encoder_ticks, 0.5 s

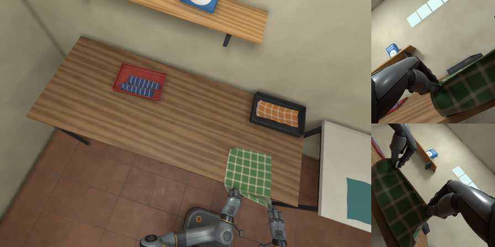R joints -37 42 -36 132 -112 -29 100, 363 -85 135, 86 1 -52, 46 45 77, 0, tips 18 38 125, 24 53 126, 6 48 125, -14 43 57. L joints -9 60 -61 132 -75 -64 110, 391 116 120, 74 -10 -66, -67 -3 -74, 0, tips 17 -39 125, 24 -52 125, 6 -51 125, -14 -42 56. Torso joints 706. Base. Camera 290 490 1146, 35 0 -94, 30 -95 11
1632,2527,1642,3551,775,1721,3191,0,18,38,125,24,53,126,6,48,125,-14,43,57,1949,2727,1352,3554,1194,1320,3304,0,17,-39,125,24,-52,125,6,-51,125,-14,-42,56,706,0,0,2048

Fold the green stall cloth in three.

1592,2296,1680,3541,1048,1923,2802,0,18,54,119,23,42,122,6,42,122,-13,42,57,1969,2717,1373,3554,1273,1337,3263,0,18,-54,120,23,-43,122,6,-46,122,-13,-42,57,705,0,0,2048
